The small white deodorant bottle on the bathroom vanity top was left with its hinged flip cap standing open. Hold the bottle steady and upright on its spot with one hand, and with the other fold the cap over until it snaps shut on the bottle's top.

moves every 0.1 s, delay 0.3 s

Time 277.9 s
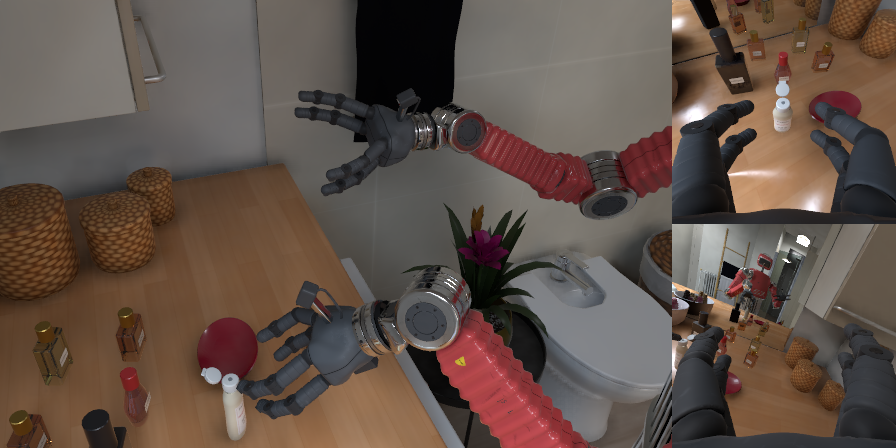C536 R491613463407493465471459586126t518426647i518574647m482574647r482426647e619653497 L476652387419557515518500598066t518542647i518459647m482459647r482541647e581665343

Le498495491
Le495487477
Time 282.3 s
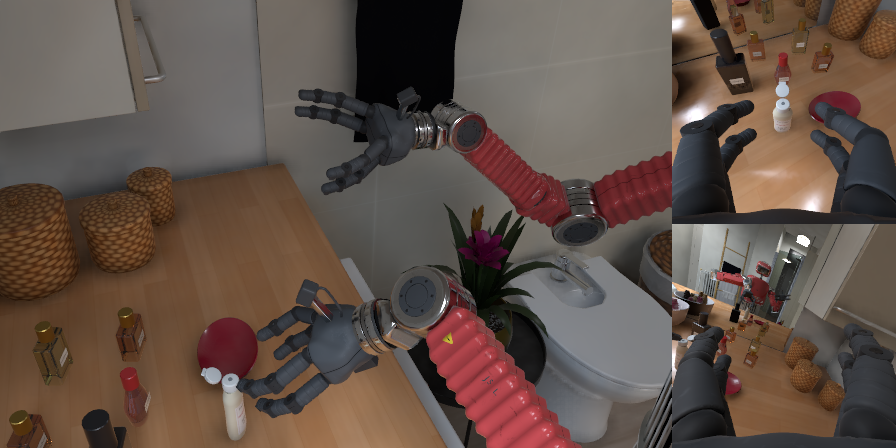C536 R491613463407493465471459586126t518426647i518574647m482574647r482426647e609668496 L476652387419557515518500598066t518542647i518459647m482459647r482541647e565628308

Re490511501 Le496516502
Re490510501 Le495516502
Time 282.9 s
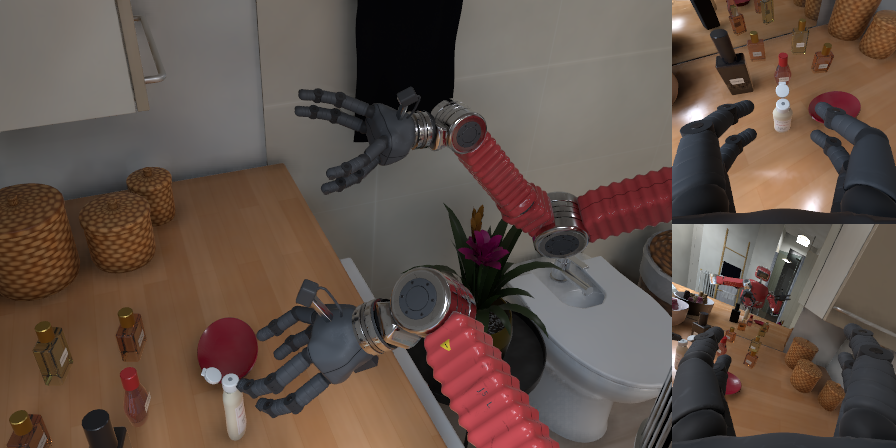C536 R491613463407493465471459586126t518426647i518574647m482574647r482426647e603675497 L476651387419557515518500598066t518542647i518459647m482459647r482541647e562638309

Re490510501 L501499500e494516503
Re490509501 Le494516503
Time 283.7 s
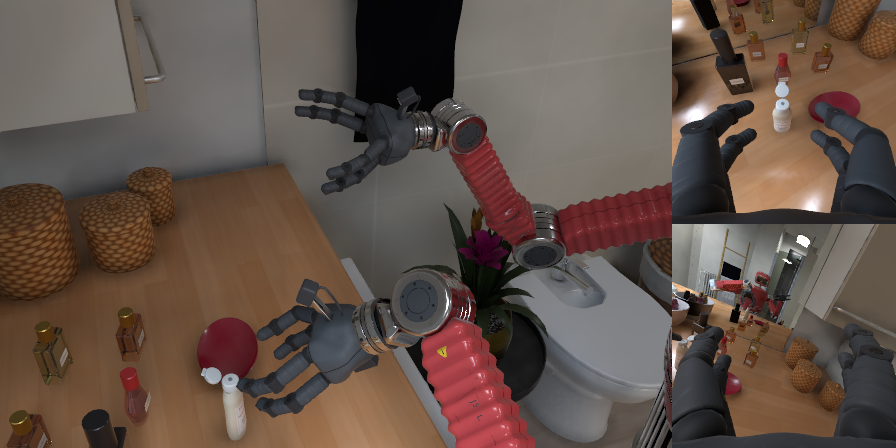C536 R491613462407493465471459586126t518426647i518574647m482574647r482426647e594682497 L476652387419557515518500598066t518542647i518459647m482459647r482541647e557650311

hold
hold
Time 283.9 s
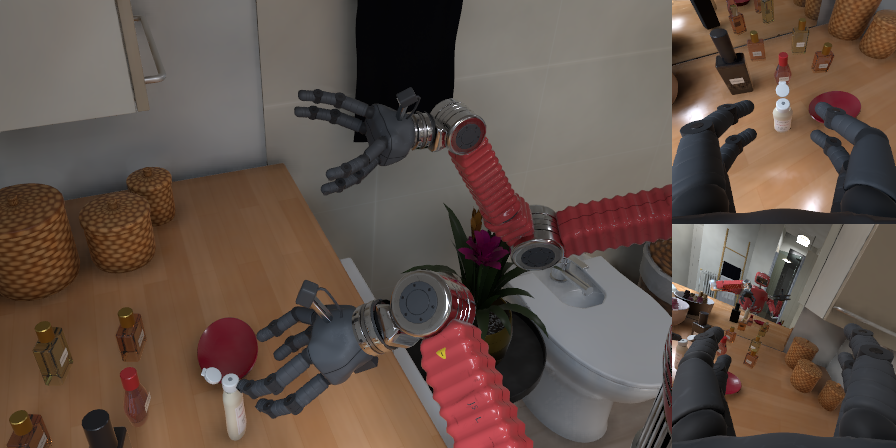C536 R491613463407493465471459586126t518426647i518574647m482574647r482426647e593683497 L476652387419557515518500598066t518542647i518459647m482459647r482541647e557652312

hold
hold
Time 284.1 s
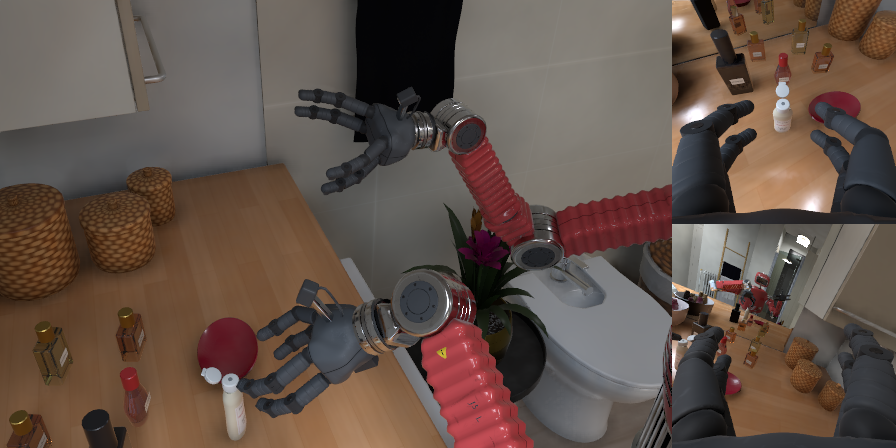C536 R491613463407493465471459586126t518426647i518574647m482574647r482426647e593683497 L476651387419557515518500598066t518542647i518459647m482459647r482541647e557652312

R498503495e500501505 L500502500t500499500i500501500m500501500r500499500
R494509489e500502507 L498505500t500496500i500504500m500504500r500496500
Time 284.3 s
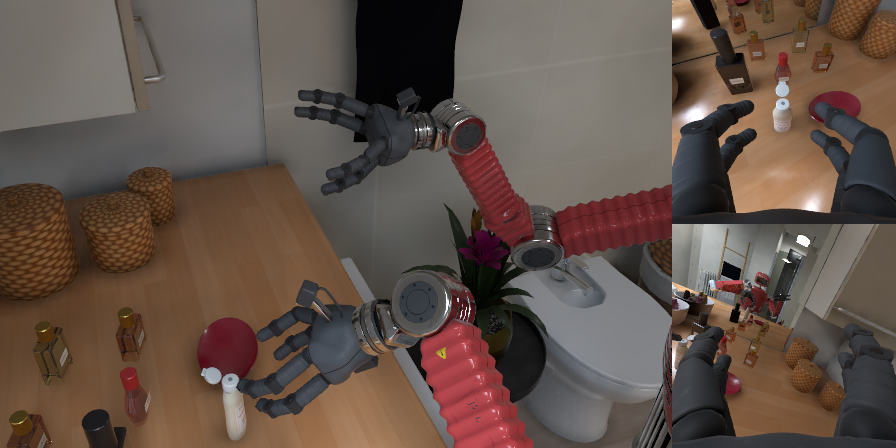C536 R491613463407493465471459586126t518426647i518574647m482574647r482426647e593683497 L476652387419557515518500598066t518542647i518459647m482459647r482541647e557652312

R489516481e500505498 L496510500500499501500t500496499i500506499m500506499r500494499
R487520474e501504493 L496513500t500499500i500501500m500501500r500499500
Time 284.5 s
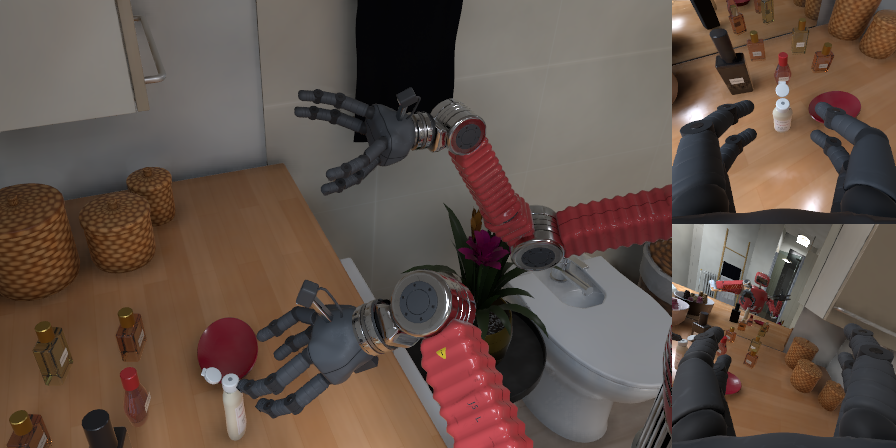C536 R491613462407492465471459586126t518426647i518574647m482574647r482426647e593683497 L476652387419557515518500598066t518542647i518459647m482459647r482541647e557652312

R485525469e501504491 L495516500500498501500t500499500i500501500m500501500r500499500
R483527468e500503491 L494518501t500499500
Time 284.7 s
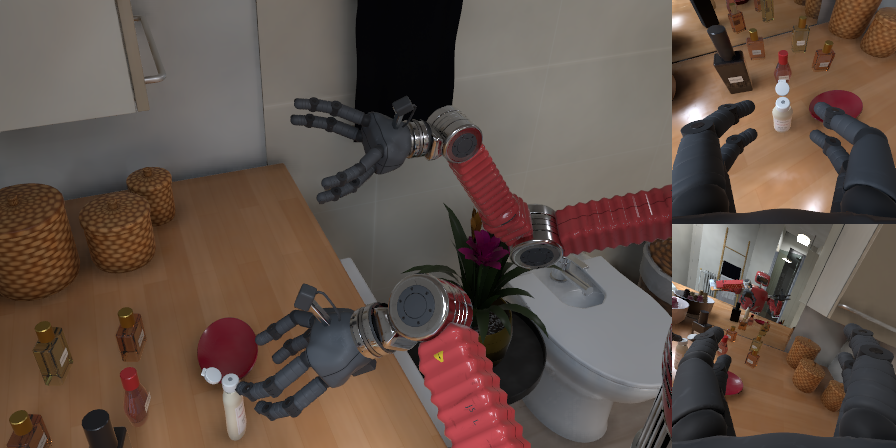C536 R489616460406493465471459586126t518426647i518574647m482574647r482426647e593683499 L475654387419557514517500598062t518539647i518461647m482461647r482539647e557653312

R481530467e498501491 L493519502500499501500
R482528468e497497491 L494518501500498501500
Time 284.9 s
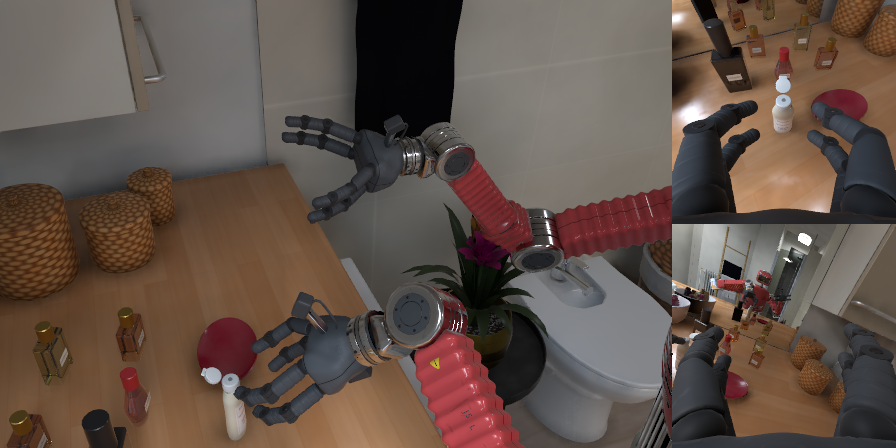C536 R486621453407493465471459586126t518426647i518574647m482574647r482426647e593684497 L474657387419556514516500599060t518538647i518463646m482463646r482537646e557654311

R483526468499499500500e497497486 L495517501500498501500
R483527468e496496483 L494518500500499501500t500498500i500502500m500502500r500498500
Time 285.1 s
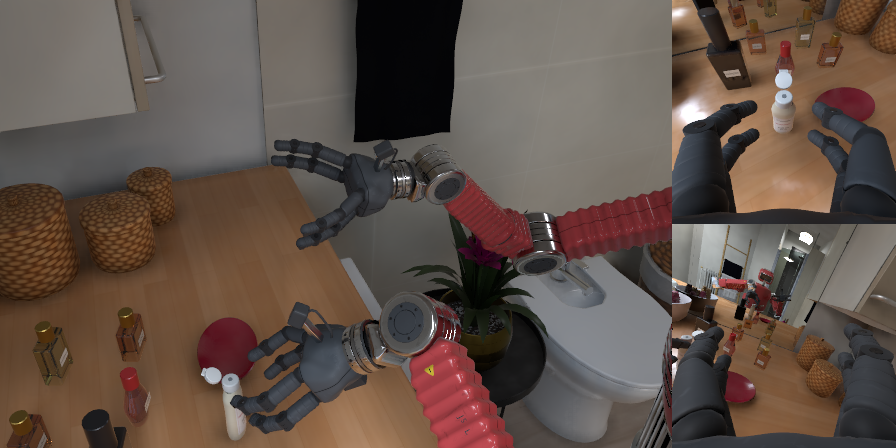C536 R481628446406493465471459586126t518426647i518574647m482574647r482426647e593685495 L473662388418556512515500599059t518538647i518463647m482463647r482537647e557655312

R485524472e496495485 L494516500500499501500t500499500i500501500m500501500r500499500
R488518478e496493489 L496512501t500496499i500507499m500507499r500493499
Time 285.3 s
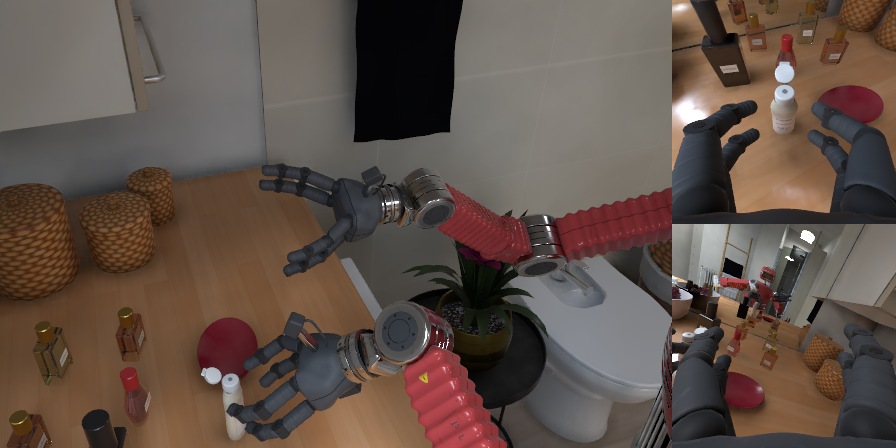C536 R477634439407492465471459586126t518426647i518574647m482574647r482426647e593684493 L471666388418555511514500599058t518537646i518463647m482463647r482537647e557656312

R492512484e497495491 L498507501t500499500i500501500m500501500r500499500
R496508490 L499504500500499501500t500496500i500504500m500504500r500496500
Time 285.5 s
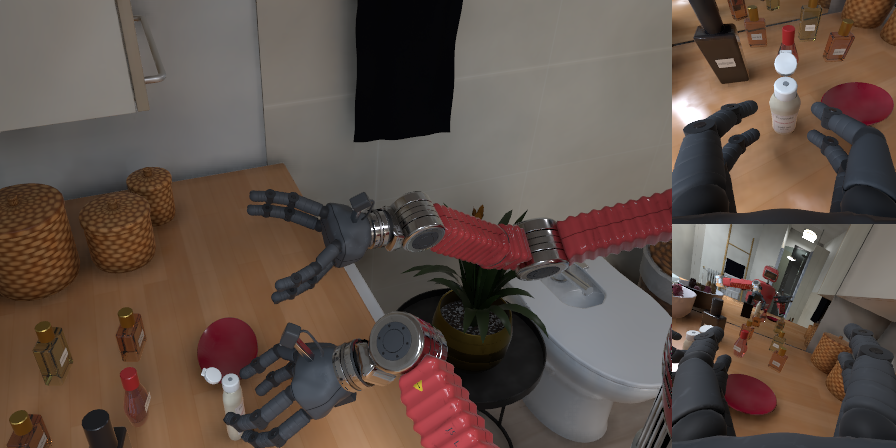C536 R473641432407493465471460587126t518426647i518574647m482574647r482426647e592683489 L469670388417555510513500599057t518536646i518464647m482464647r482536647e557657312

R499503495 Lt500499500
L501499500t500495500i500508499m500508499r500492499
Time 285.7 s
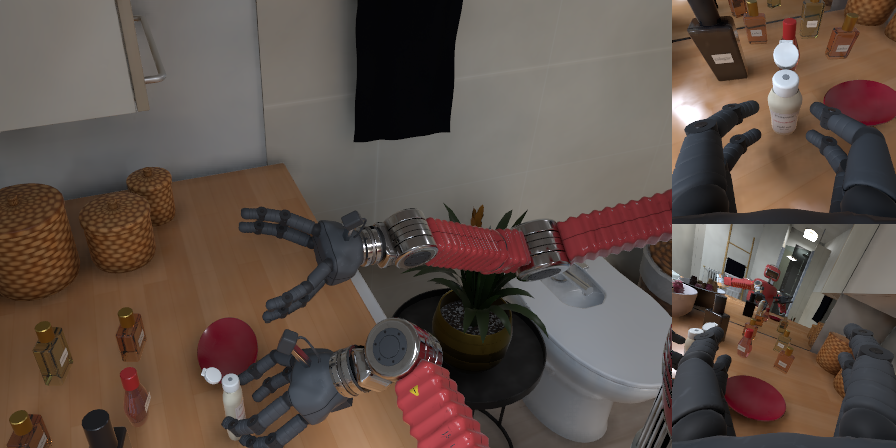C536 R471644428407492465471459587126t518426647i518574647m482574647r482426647e591682486 L469673388417555510512501599052t518535646i518466646m482466646r482534646e557658312

Lt500498500i500502500m500502500r500498500
Lt500498500i500503500m500503500r500497500
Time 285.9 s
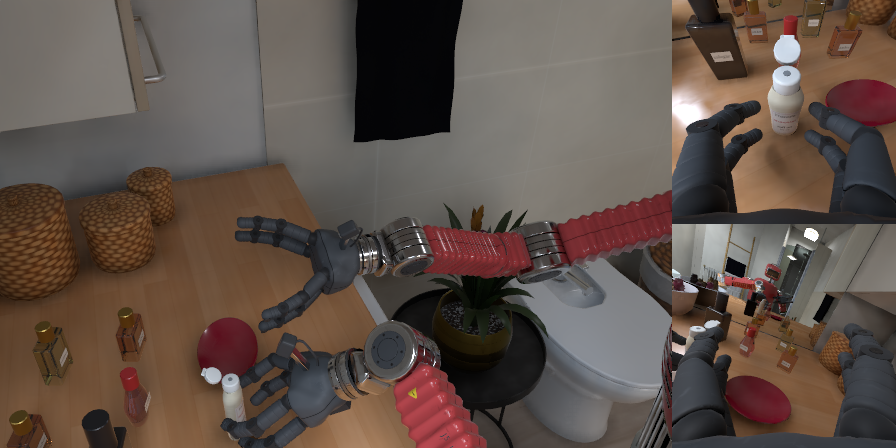C536 R470646426407492465470460587126t518426647i518574647m482574647r482426647e591682484 L468674388416554509511501599049t518533646i518468646m482468646r482532646e556659313

Lt500494499i500508499m500508499r500492499
Lt500498500i500502500m500502500r500498500
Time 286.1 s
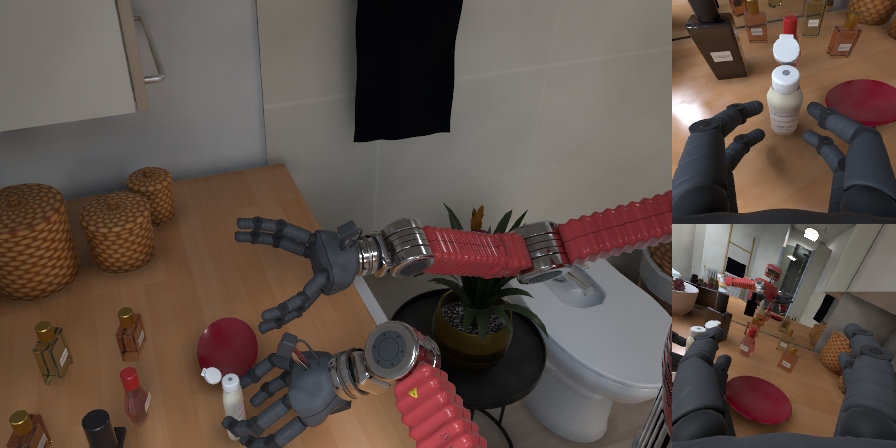C536 R470646426407492465470460587126t518426647i518574647m482574647r482426647e591682484 L468674388416554509512501599044t518531646i518471646m482471646r482529646e556659313

Lt500496501i500504501m500504501r500496501
Lt500497501i500503501m500503501r500497501
Lt500496500
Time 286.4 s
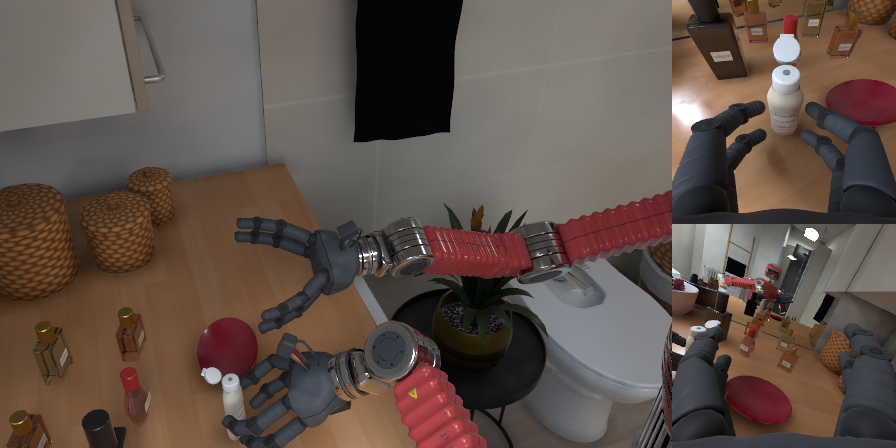C536 R470646426407492465470459587126t518426647i518574647m482574647r482426647e591682484 L468674388416554509512501599040t518529646i518473646m482473646r482527646e556659313

Lt500499500i500501500m500501500r500499500
Lt500496499i500506498m500505498r500495498
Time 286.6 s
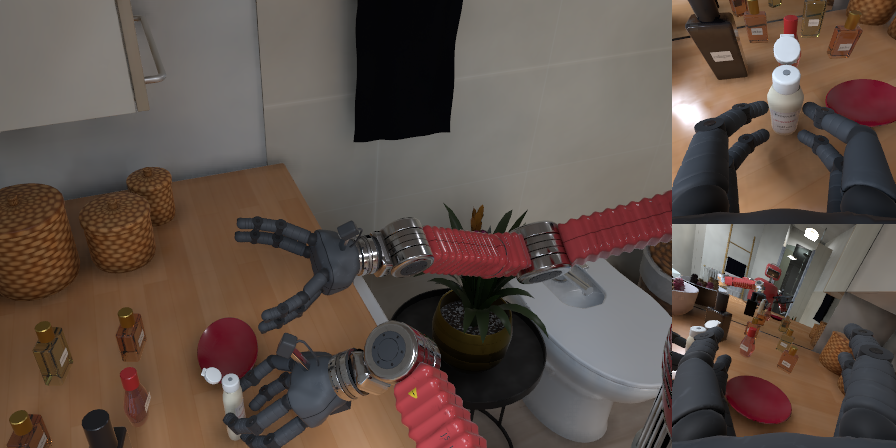C536 R470646426407492465470459587126t518426647i518574647m482574647r482426647e591682484 L468674388416554509512501599036t518527646i518475646m482475646r482525646e556659313

Lt500493498i500511497m500509497r500491497
hold
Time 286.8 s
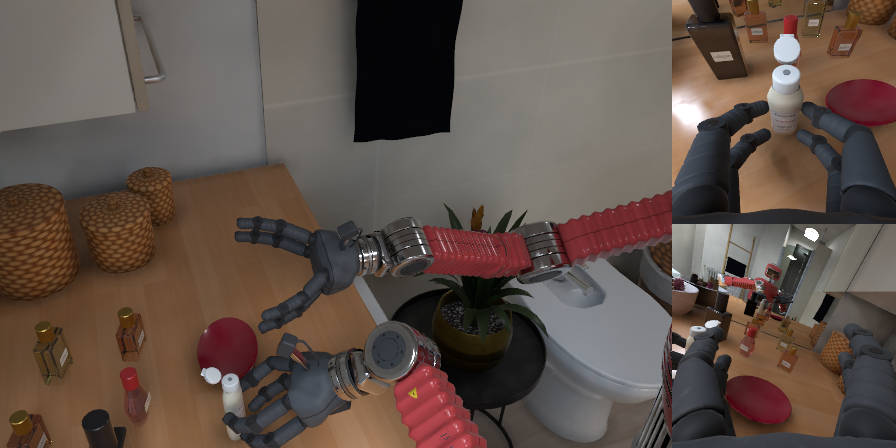C536 R470646426407492465470459587126t518426647i518574647m482574647r482426647e591682484 L468674388416554509512501599033t518525647i518476647m482478647r482522647e556659313

Lt500492498i500511497m500507498r500493498
hold
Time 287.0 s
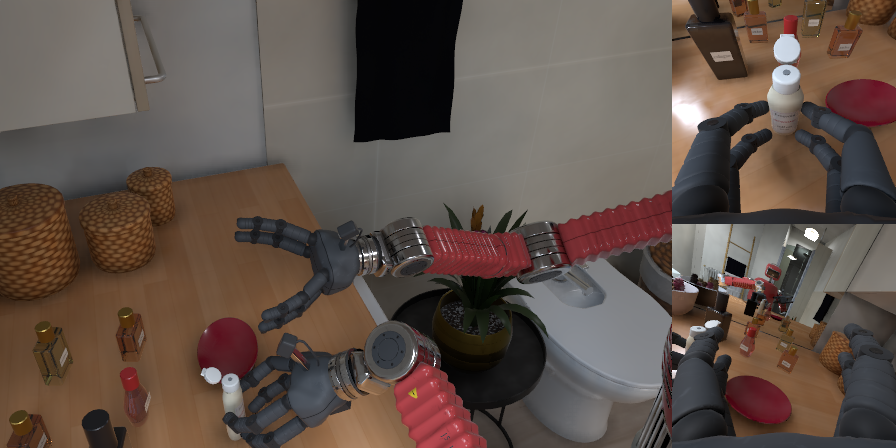C536 R470646426407492465470459587126t518426647i518574647m482574647r482426647e591682484 L468674388416554509511501599032t518525647i518477647m482480646r482520646e556659313

Lm500502500r500498500
hold
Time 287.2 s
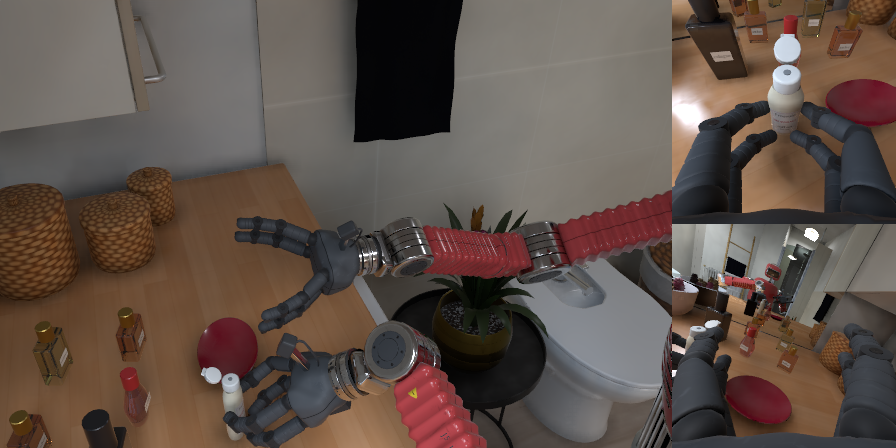C536 R470646426407492465470459587126t518426647i518574647m482574647r482426647e591682484 L468674388416554509511501599031t518525647i518478646m482486644r482514644e556659313

hold
L502497500500503500500
L502495499500506500500t500493498i500509497m500499500r500501500
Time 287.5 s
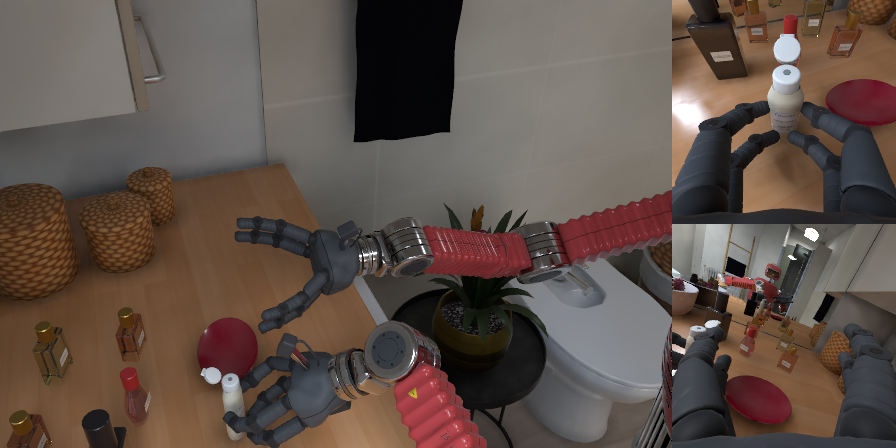C536 R470646426407492465470459587126t518426647i518574647m482574647r482426647e591682484 L468674388416554509512501599031t518524647i518478646m482488644r482512644e556659313

L503496499501510500500m500498500r500502500
L504498499500514500500i500508498m500498501r500502501
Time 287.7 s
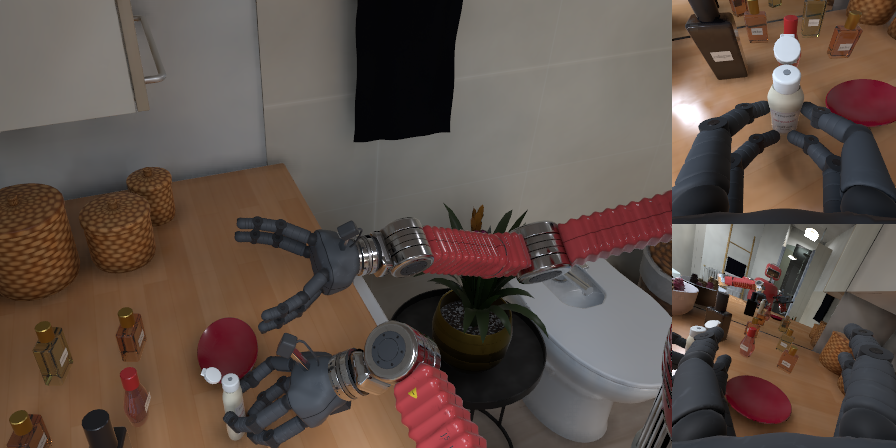C536 R470646426407492465470459587126t518426647i518574647m482574647r482426647e591682484 L468674388417554510512501599031t518524647i518478646m482488644r482512644e556659313

L504498499500517500500
L503498499500517500500i500510497m500501500r500499500
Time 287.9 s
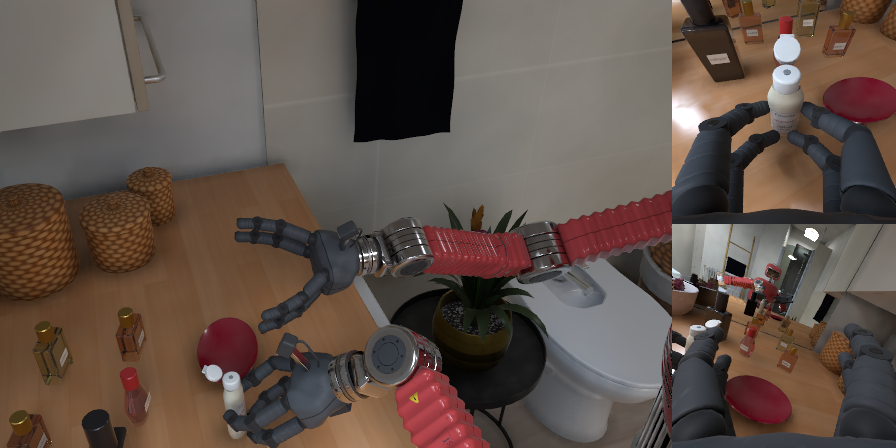C536 R470646426407492465470459587126t518426647i518574647m482574647r482426647e591682484 L469673388417554515518501598031t518524647i518478646m482488644r482512644e558658311

Re498494508 L502497498501510500500i500511497
Re496488515 Li500510497
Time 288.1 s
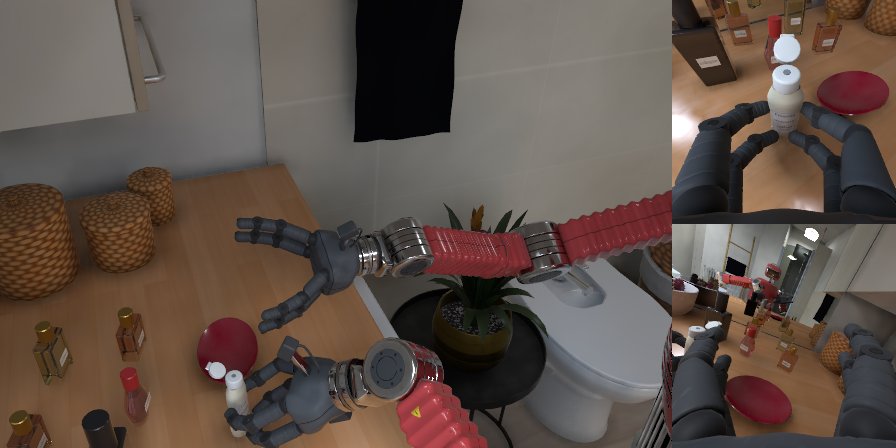C536 R470646426407492465470459587126t518426647i518574647m482574647r482426647e591682484 L469673389420554524529501596031t518524647i518477647m482486644r482514644e561657308

Re496485517 L501498501500501500500m500499500r500501500
Re495484516 Lt500494498i500509497
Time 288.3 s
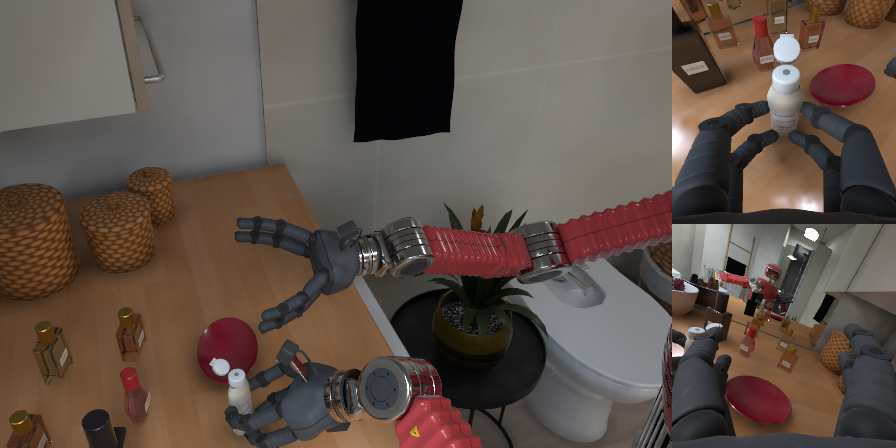C536 R470646426407492465470460587126t518426647i518574647m482574647r482426647e591682484 L470673389423554533540501592031t518524647i518477647m482487644r482513644e564655305

Re496483515
Re496483513
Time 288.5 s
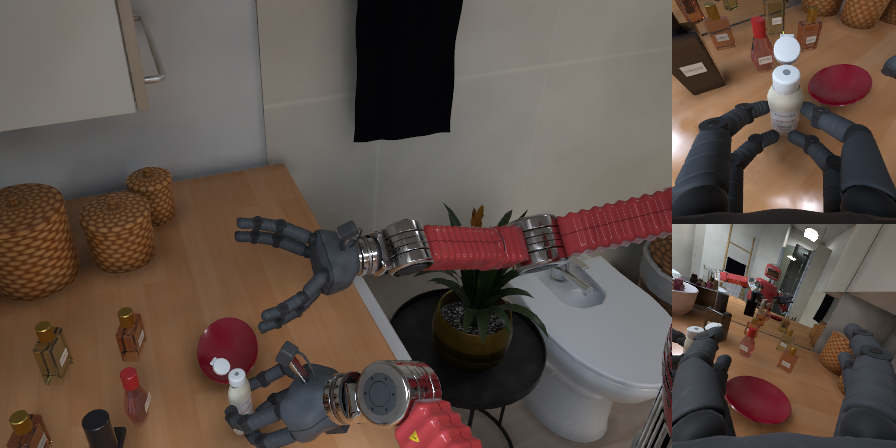C536 R470646426407492465471459587126t518426647i518574647m482574647r482426647e590679487 L470673389423554534541500591031t518524647i518477647m482487644r482513644e565654304

Re496482512 Lt500492498i500510497m500501499r500499499
Re496481512 Lm500502499r500498499
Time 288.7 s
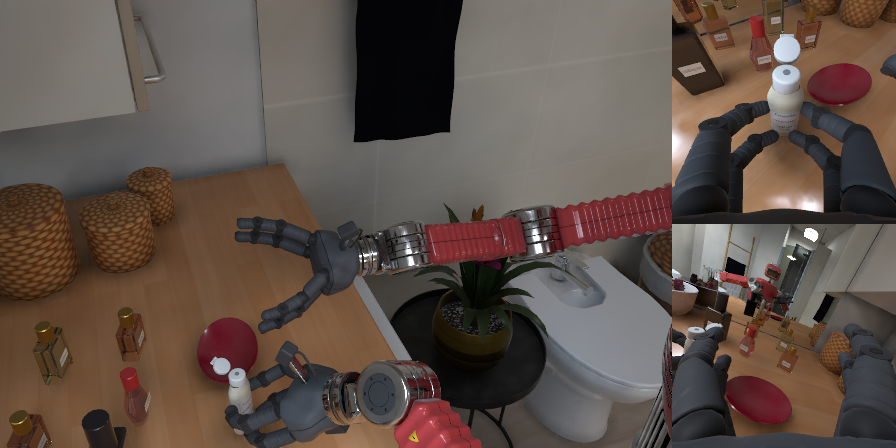C536 R470646426407492465471459587126t518426647i518574647m482574647r482426647e589676491 L470673389424555534541500591031t518524647i518478646m482486644r482514644e565654304

Re497480511 L501498499i500511497
Re497479509
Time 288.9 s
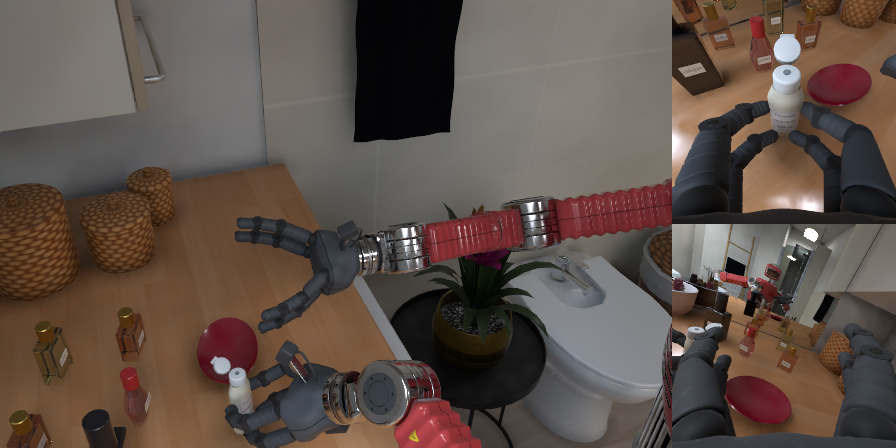C536 R470646426407492465471459587126t518426647i518574647m482574647r482426647e589672494 L470673389424554534541500591031t518524646i518478646m482486644r482514644e565654304

R501499498 L502498499500505500500
R499501496 L503499500500512500500
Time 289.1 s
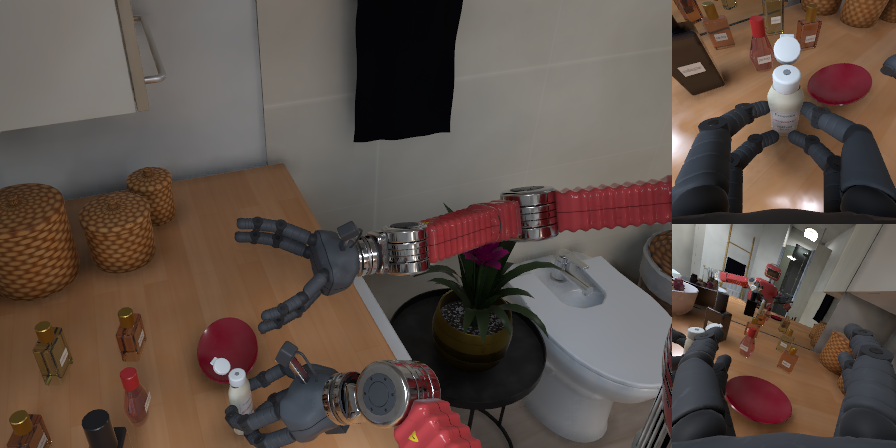C536 R470646426407492465471459587126t518426647i518574647m482574647r482426647e588668496 L470673389424555534541500591031t518524647i518478646m482487644r482513644e565655304

R499503492 L503499499500517500500
R499504489 L503498499500518500500
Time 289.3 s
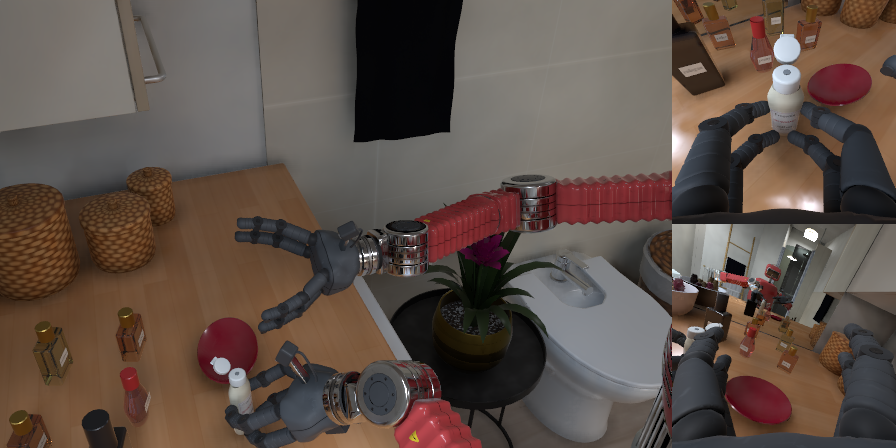C536 R470646426407492465471459587126t518426647i518574647m482574647r482426647e587664498 L470673389424555535542500591031t518524647i518478646m482488643r482512643e565654304

R498505488e498500488 L502497499500516500500
R497504489e498499489 L502498499500513500500
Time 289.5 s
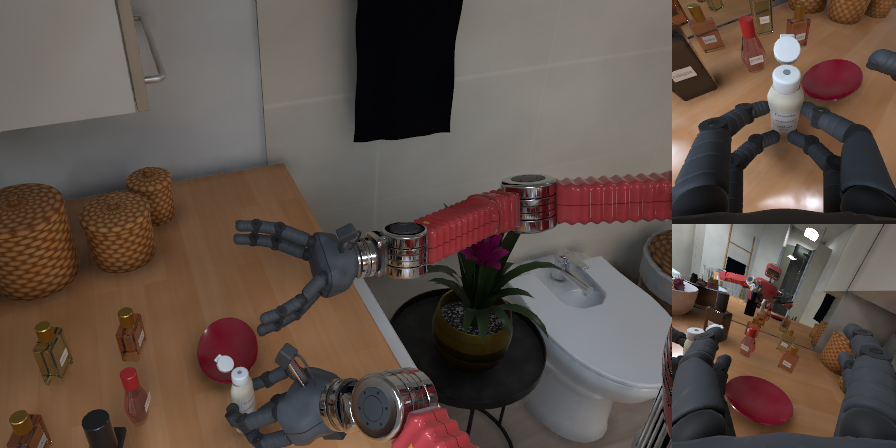C536 R469647425407492465471460587126t518426647i518574647m482574647r482426647e587663498 L471673389428555543552500586031t518524647i518478646m482488643r482512643e566653303

R499502491e499502491 L502499500501510501500
R500501494e500503493 L501501500501507501500
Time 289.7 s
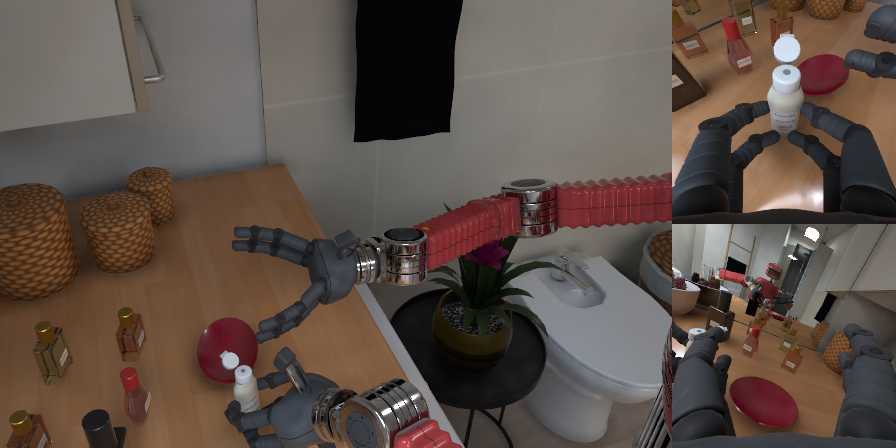C536 R469648422407493465470460587126t518426647i518574647m482574647r482426647e587664495 L471673389435555552563500578031t518524647i518478646m482488643r482512643e568652302

R495500493 L501500500500504500500
R488501488
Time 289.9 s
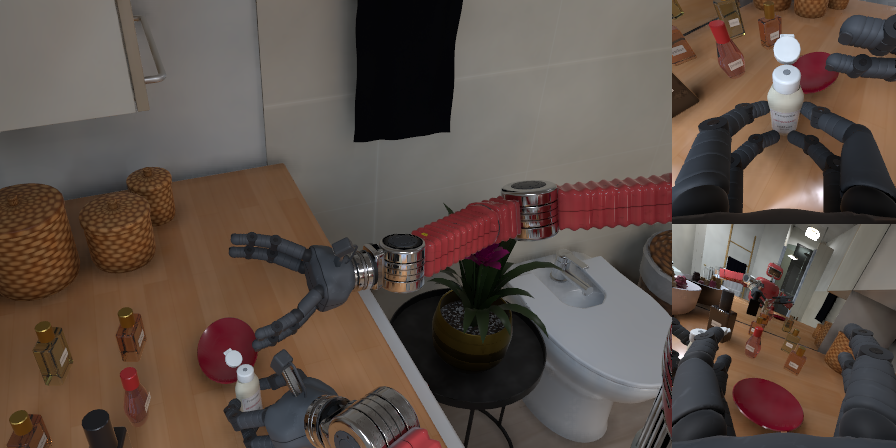C536 R468650420407492465470459587126t518426647i518574647m482574647r482426647e586664493 L472673389440555558570500572031t518524647i518478646m482488643r482512643e568652301

R487501487e497492475
R492499491e498490484
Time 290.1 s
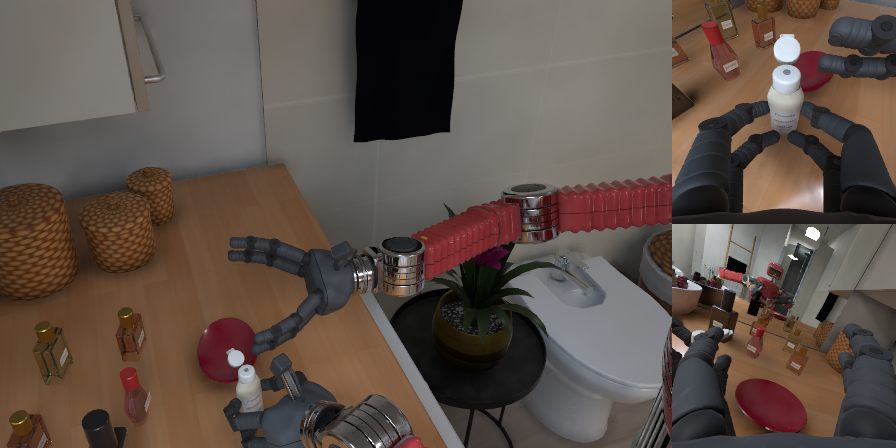C536 R467650419407492465471459587126t518426647i518574647m482574647r482426647e586664491 L472673389442554561573500568031t518524647i518478646m482488643r482512643e569652301

R497493497 L501498500
R500488498 Lt500493498i500510497m500499500r500501500
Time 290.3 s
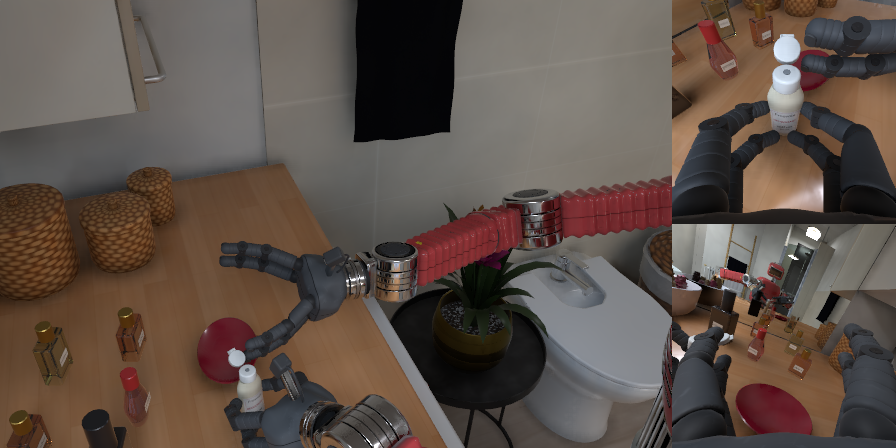C536 R464651416407493465470460586126t518426647i518574647m482574647r482426647e586664486 L472674389443554561573500568031t518524647i518478646m482488643r482512643e568652301

R502485497
R504484495
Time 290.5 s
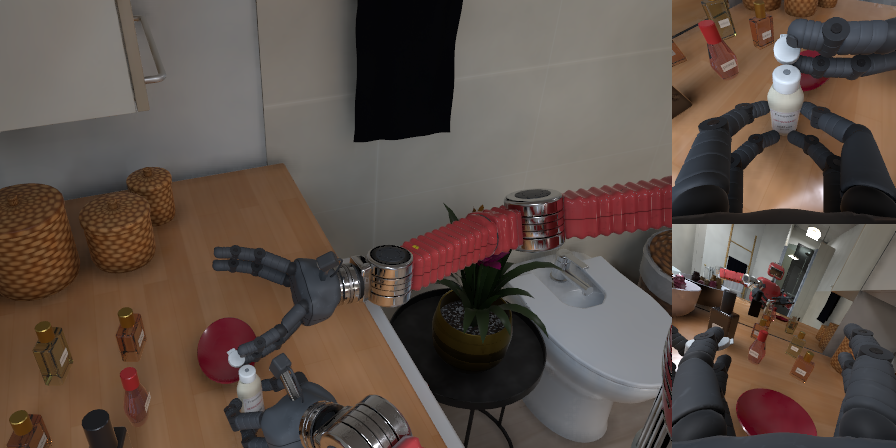C536 R463650415407492465471459586126t518426647i518574647m482574647r482426647e585662482 L472674390443554561573500568031t518524647i518478646m482488643r482512643e568652301

R506485494
R508487492
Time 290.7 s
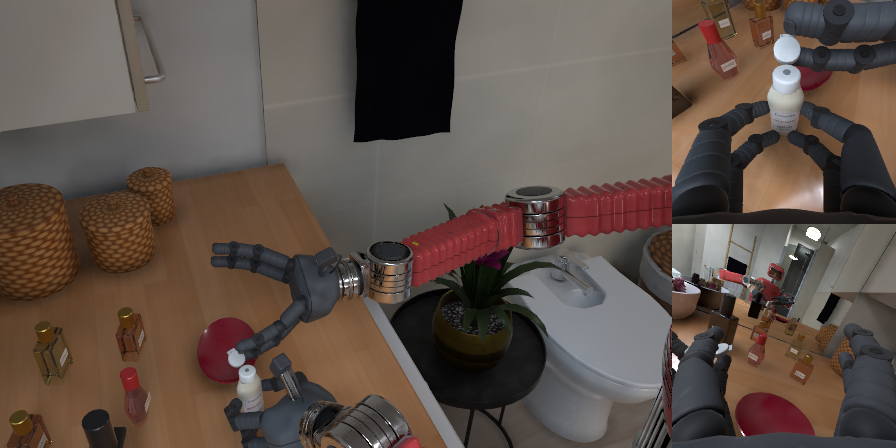C536 R463648414407492465471459587126t518426647i518574647m482574647r482426647e585660481 L472674389443554561573500568031t518524647i518478646m482488643r482512643e568652301

R509492491
R509495490
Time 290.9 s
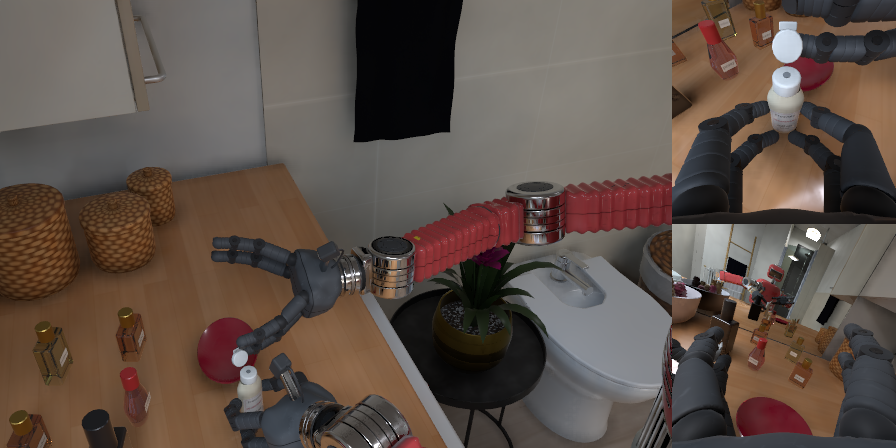C536 R463645413407492465471459587126t518426647i518574647m482574647r482426647e585658481 L472674390443554561573500568031t518524647i518478646m482487643r482513643e568652301

R507499492
R505501493
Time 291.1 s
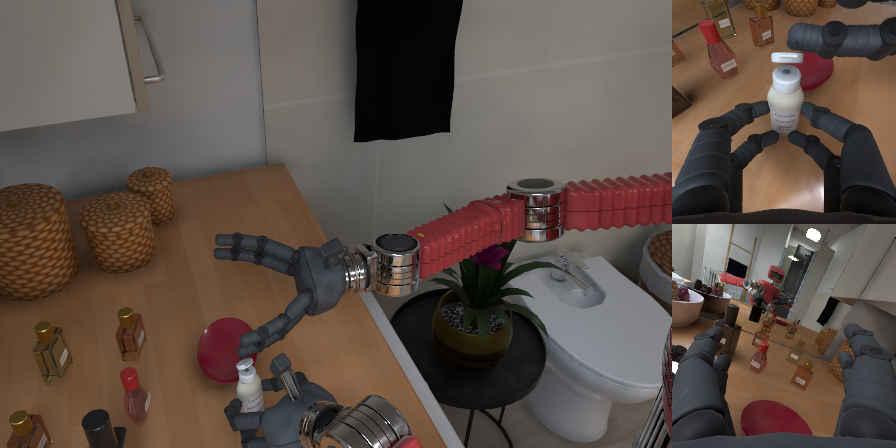C536 R465642411407492465471459587126t518426647i518574647m482574647r482426647e585656482 L472674390443554561573500568031t518524647i518478646m482487643r482513643e568652301

R502504496
R501505498
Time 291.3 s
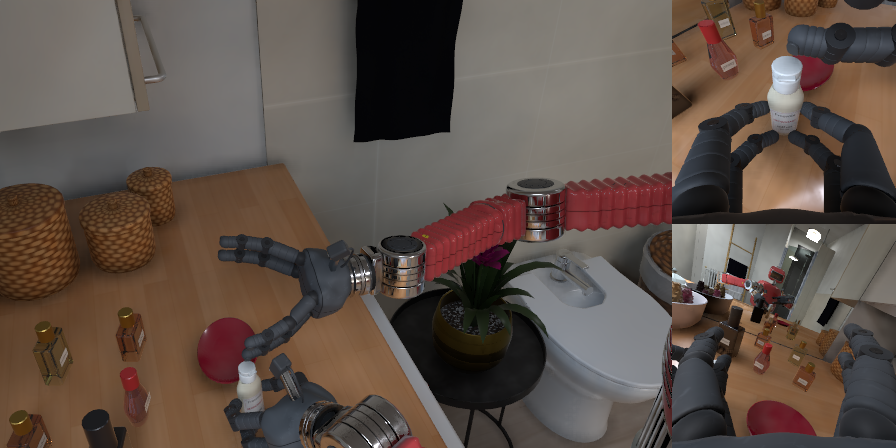C536 R467642409407492465471459587126t518426647i518574647m482574647r482426647e585656482 L472674389443554561573500568031t518524647i518478646m482487643r482513643e568652301

R501503500e500500501
hold
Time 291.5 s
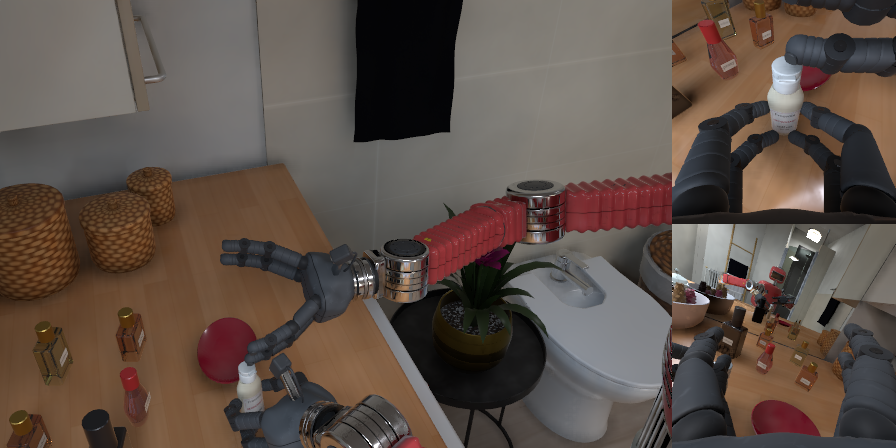C536 R467643408407492465471459587126t518426647i518574647m482574647r482426647e585657481 L472674390443554561573500568031t518524647i518478646m482487643r482513643e568652301

R501497501
R502492502r500497499
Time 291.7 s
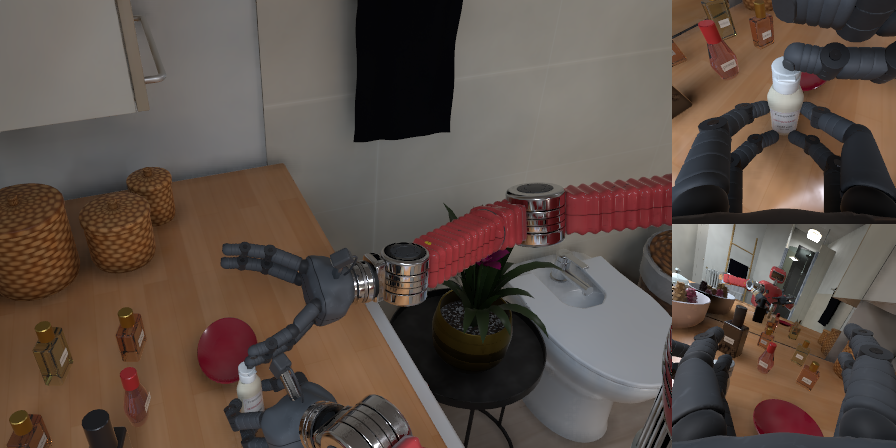C536 R468644408407492464470460587126t518426647i518574647m482574647r482428647e585658481 L472674389443554561573500568031t518524647i518478646m482487643r482513643e568652301

R508488507
R516488513r500499500
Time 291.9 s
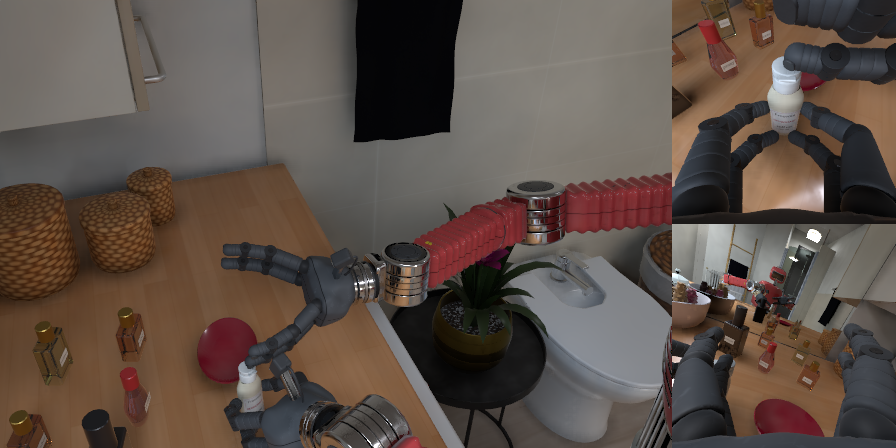C536 R468644408407492465470460587126t518426647i518574647m482574647r482428647e585657481 L472674390443554561573500568031t518524647i518478646m482487643r482513643e568652301

R516491517 L501497500500498500500
R509493518 L500496499500496500500
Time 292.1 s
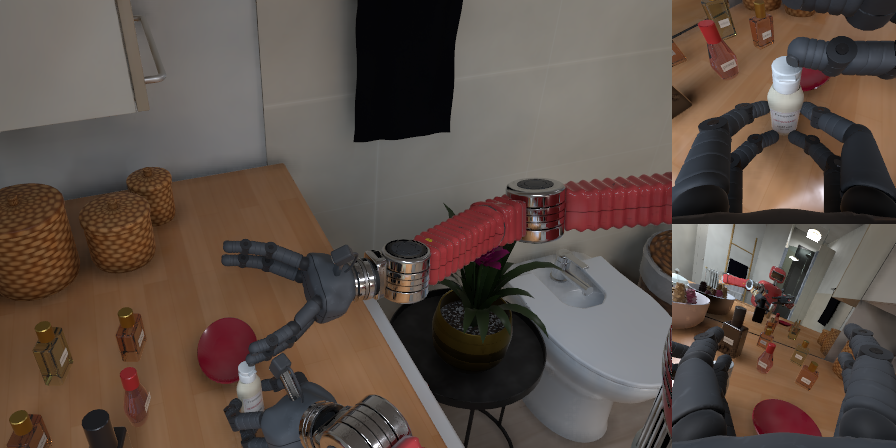C536 R468642409407492465470460587126t518426647i518574647m482574647r482426647e585656482 L472674390443554561573500568031t518524647i518478646m482487643r482513643e568652301

R505492524r500501500e503494526 L500496499500492500500
R505490535e505491534 L500497500500488500500
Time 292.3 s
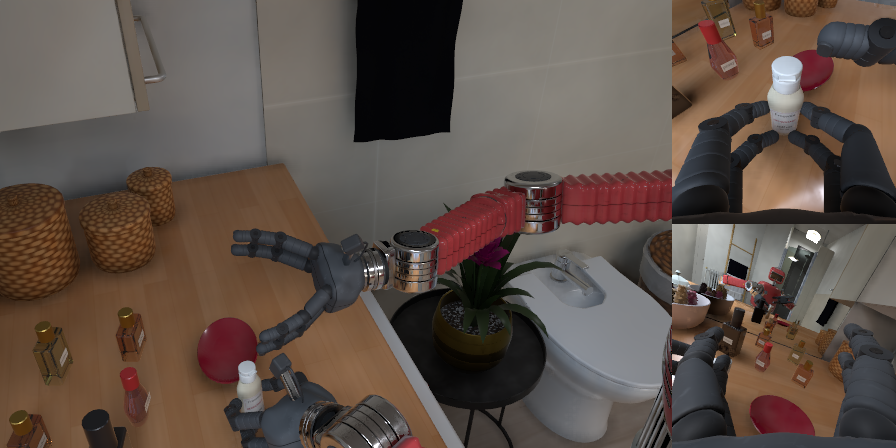C536 R472640412407492465471460587126t518426647i518574647m482574647r482425647e585656488 L472674390443554561573500568031t518524647i518478646m482487643r482513643e568652301

R505490540 L500498501500484500500
R504490535 L500499500500483500500
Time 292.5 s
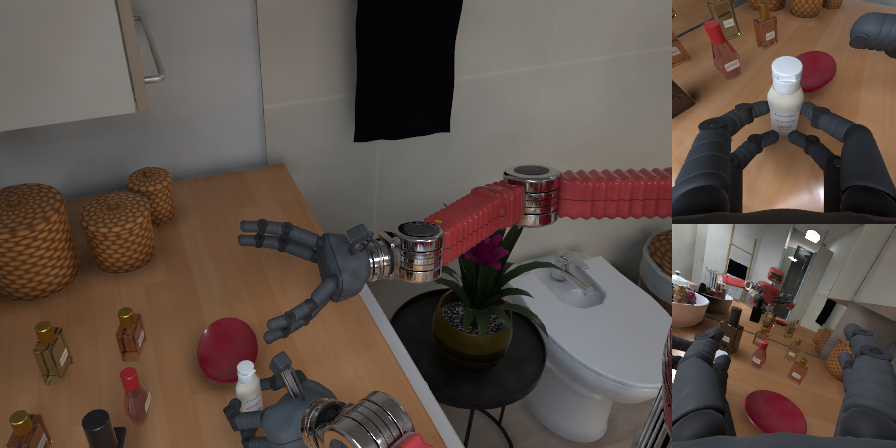C536 R473639416407492465470459587126t518426647i518574647m482574647r482425647e586656493 L471673389440555559570500571031t518524647i518478646m482487643r482513643e568652301

R504492525 L499499499500482500500
R503494518 L498498500500482500500
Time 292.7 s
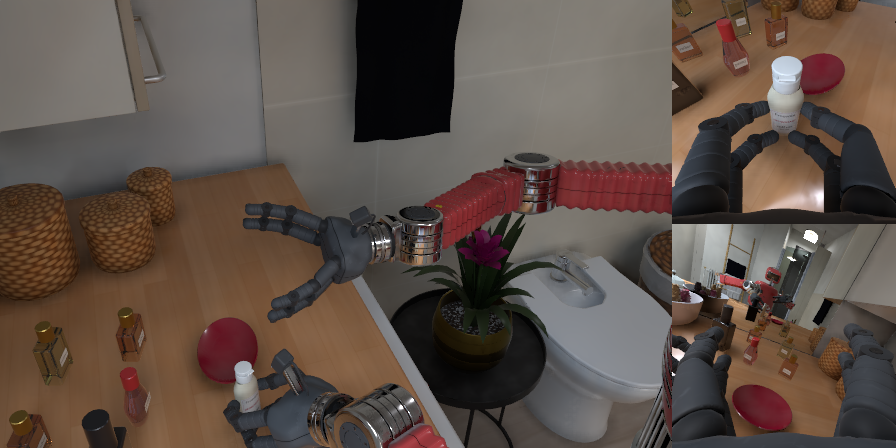C536 R474637425407492465471459587126t518426647i518574647m482574647r482426647e587654501 L471673389434555552562500578031t518524647i518478646m482487643r482513643e568652302

R502496510 L498497501500482501500
L498498500500481501500
